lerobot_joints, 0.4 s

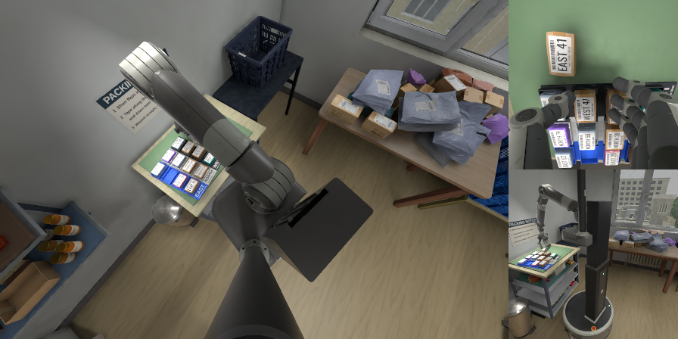R joints -12 59 -12 91 10 38 141, 643 34 102, -1 0 -100, -95 -31 1, 58, tips 0 -42 176, 30 40 178, 0 39 178, -30 40 178. Torso joints 919. Base. Camera -18 120 985, 27 -24 -93, -66 -75 0
{"j1.pos": -12.3, "j2.pos": 59.3, "j3.pos": -12.2, "j4.pos": 90.6, "j5.pos": 9.9, "j6.pos": 38.0, "j7.pos": 141.2, "grip.pos": 38, "thumb_x.pos": 0.0, "thumb_y.pos": -42.1, "thumb_z.pos": 176.1, "index_x.pos": 30.3, "index_y.pos": 39.8, "index_z.pos": 177.9, "middle_x.pos": 0.0, "middle_y.pos": 39.4, "middle_z.pos": 178.1, "ring_x.pos": -30.3, "ring_y.pos": 39.6, "ring_z.pos": 177.9, "t1.pos": 918.7, "forward.pos": 0.0, "left.pos": 0.0, "turn_left.pos": 0.0}

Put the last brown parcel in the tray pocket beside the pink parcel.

{"j1.pos": -8.4, "j2.pos": 68.6, "j3.pos": -14.1, "j4.pos": 72.2, "j5.pos": 7.4, "j6.pos": 48.2, "j7.pos": 138.7, "grip.pos": 38, "thumb_x.pos": 0.0, "thumb_y.pos": -42.0, "thumb_z.pos": 176.2, "index_x.pos": 30.3, "index_y.pos": 40.1, "index_z.pos": 178.0, "middle_x.pos": 0.0, "middle_y.pos": 39.5, "middle_z.pos": 178.2, "ring_x.pos": -30.3, "ring_y.pos": 39.4, "ring_z.pos": 177.9, "t1.pos": 918.1, "forward.pos": 0.0, "left.pos": 0.0, "turn_left.pos": 0.0}
